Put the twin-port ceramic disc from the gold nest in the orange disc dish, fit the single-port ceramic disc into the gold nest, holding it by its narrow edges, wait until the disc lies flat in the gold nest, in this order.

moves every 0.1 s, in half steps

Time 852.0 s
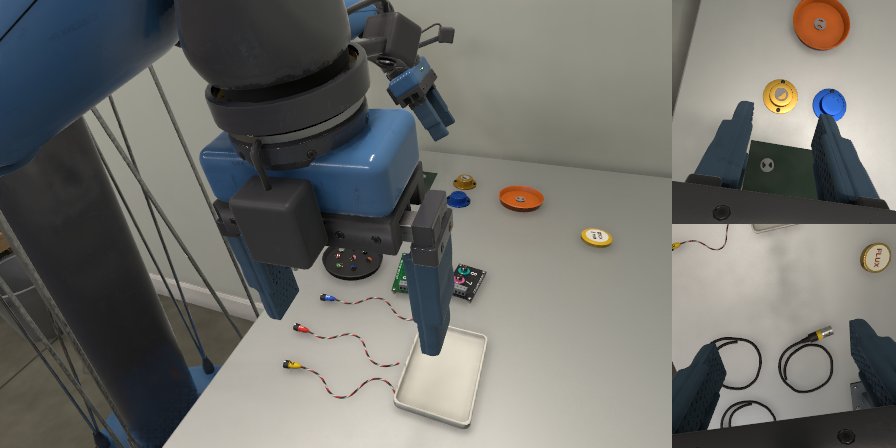C535 R496555305513599505591491459094e418523325 L540591452553582478462500407046e443526422

hold
hold
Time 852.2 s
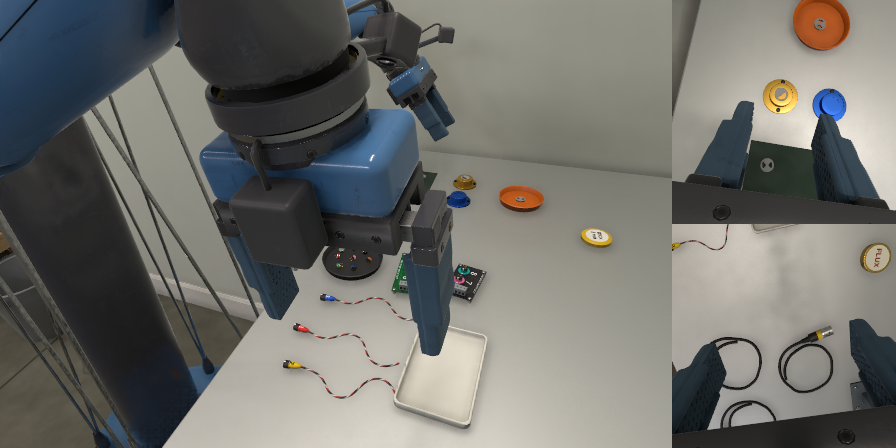C535 R496555305513599505591491459094e418523325 L540591452553582478462500407046e443526422

hold
hold
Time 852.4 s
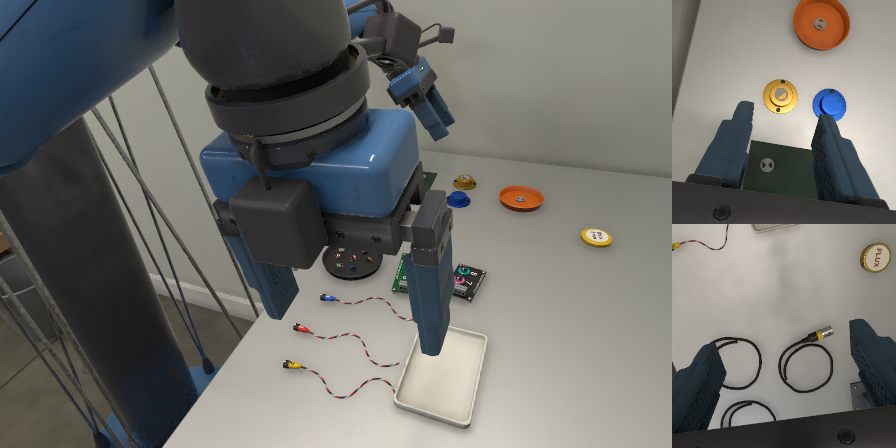C535 R496555305513599505591491459094e418523325 L540591452553582478462500407046e443526422

done
